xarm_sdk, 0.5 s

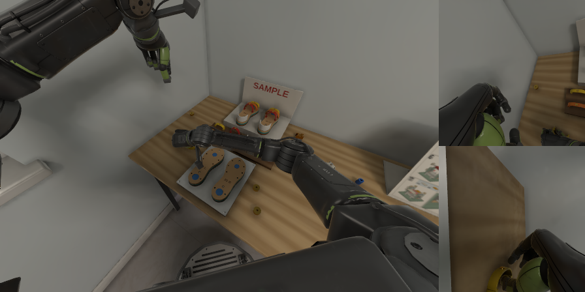R 594 53 13, 63 -10 -77, 18 98 1, 11, tips 14 28 124, 15 64 126, 7 44 73, -10 41 65, -21 39 59. L 571 47 331, 0 0 -100, -100 0 0, 16, tips 17 -25 106, 17 -69 107, 6 -44 74, -10 -40 66, -21 -39 59. Base. Head -11 49. Camera 100 -15 534, 64 -13 -75, -20 -98 0
right.set_servo_cartesian([594.0, 53.3, 13.5, 178.9, 40.0, 169.2])
right.set_gripper_position(95)
right.move_thumb(14.4, 27.9, 124.3)
right.move_index(15.0, 63.8, 125.6)
right.move_middle(6.7, 43.5, 72.5)
right.move_ring(-9.9, 41.1, 65.4)
right.move_little(-21.3, 39.4, 58.8)
left.set_servo_cartesian([571.0, 47.3, 331.4, 179.9, 0.2, -90.2])
left.set_gripper_position(140)
left.move_thumb(17.2, -25.4, 106.0)
left.move_index(17.0, -69.0, 107.2)
left.move_middle(6.2, -43.5, 74.4)
left.move_ring(-9.8, -40.4, 66.1)
left.move_little(-21.4, -38.8, 59.5)
base.move(0.0, 0.0, 0.0)
head.move(-11.4, 48.7)

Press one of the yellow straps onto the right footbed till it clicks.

right.set_servo_cartesian([594.0, 52.8, 38.5, 178.9, 39.9, 168.4])
right.set_gripper_position(163)
right.move_thumb(15.2, 19.0, 124.8)
right.move_index(15.1, 74.7, 125.6)
right.move_middle(6.6, 43.9, 73.9)
right.move_ring(-9.9, 40.1, 65.9)
right.move_little(-20.8, 39.5, 59.6)
left.set_servo_cartesian([571.0, 47.2, 331.4, 179.9, 0.3, -90.2])
left.set_gripper_position(142)
left.move_thumb(16.5, -25.1, 106.0)
left.move_index(16.6, -68.9, 107.1)
left.move_middle(6.5, -43.5, 74.8)
left.move_ring(-9.8, -40.4, 66.2)
left.move_little(-21.2, -38.8, 59.5)
base.move(0.0, 0.1, 0.0)
